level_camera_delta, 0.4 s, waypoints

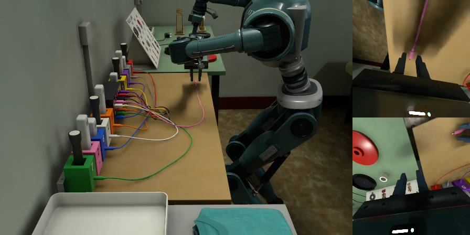R 79 458 1907, -22 98 3, -11 0 -99, 26. L 83 609 1700, 0 94 34, -100 0 1, 26. Base. Camera 638, -1 43 90, 100 2 0

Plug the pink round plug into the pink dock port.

R500500500 L500518500500499500494
